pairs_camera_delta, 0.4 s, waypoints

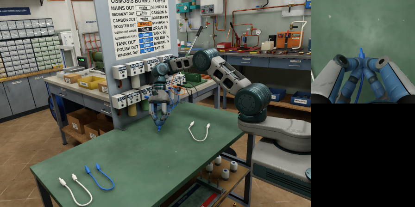R 18 92 1118, -1 99 -11, -49 9 87, 4, tips 0 -10 158, 9 0 159, 0 13 157, -13 0 157. Base. Camera 538, -8 -94 -34

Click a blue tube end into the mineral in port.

position x=-7 y=-25 z=-4 rotation rx=+0.6 ry=+30.1 rz=+6.0 grip=-4 thumb thumb_x=+0 thumb_y=+6 thumb_z=-3 index index_x=-11 index_y=+0 index_z=-6 middle middle_x=+0 middle_y=-7 middle_z=-3 ring ring_x=+7 ring_y=+0 ring_z=-3 | base forward=+0 left=+0 turn_left=+0.0
